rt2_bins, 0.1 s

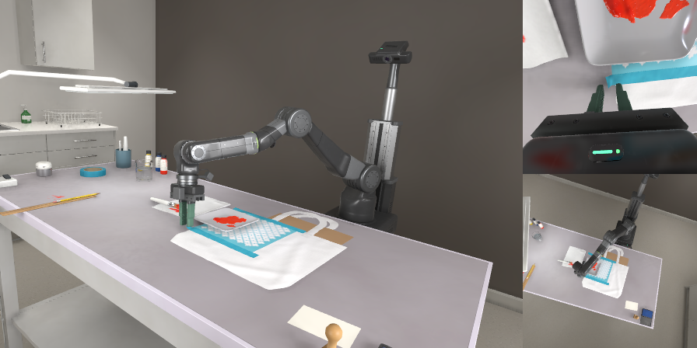R 732 -307 24, 11 13 -99, 0 99 13, 22. Camera 1458 490 450, -79 -57 -23, -59 80 7

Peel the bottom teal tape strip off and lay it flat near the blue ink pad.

0 128 129 126 128 128 128 204
